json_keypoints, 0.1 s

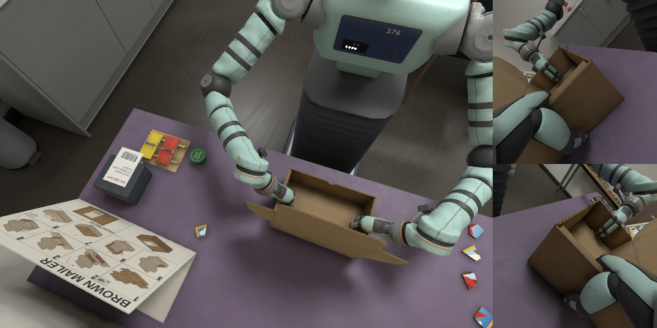R 512 -110 13, 0 -7 -100, 8 99 -7, 3, tips 11 32 103, 17 47 103, 3 48 103. L 521 129 18, 1 -8 -100, 0 100 -8, 5, tips 13 -30 103, 17 -47 103, 4 -49 103. Base. Camera 768 -76 850, -36 -19 -91, -34 94 -6
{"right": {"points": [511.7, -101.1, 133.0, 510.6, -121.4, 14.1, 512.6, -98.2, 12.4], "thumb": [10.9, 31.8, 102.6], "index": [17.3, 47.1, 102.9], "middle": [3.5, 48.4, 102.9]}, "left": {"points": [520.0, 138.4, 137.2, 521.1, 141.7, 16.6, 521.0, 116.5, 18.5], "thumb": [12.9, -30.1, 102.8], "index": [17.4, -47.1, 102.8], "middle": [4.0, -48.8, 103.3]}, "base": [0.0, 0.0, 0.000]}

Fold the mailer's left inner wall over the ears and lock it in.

{"right": {"points": [512.1, -101.5, 127.7, 510.9, -120.4, 8.8, 512.6, -100.6, 7.3], "thumb": [16.9, 60.7, 86.7], "index": [16.7, 32.9, 96.2], "middle": [3.8, 39.9, 98.7]}, "left": {"points": [521.0, 141.3, 123.8, 521.4, 137.6, 3.4, 521.3, 117.6, 5.7], "thumb": [14.3, -39.9, 99.6], "index": [17.4, -44.3, 101.6], "middle": [4.1, -48.0, 102.9]}}
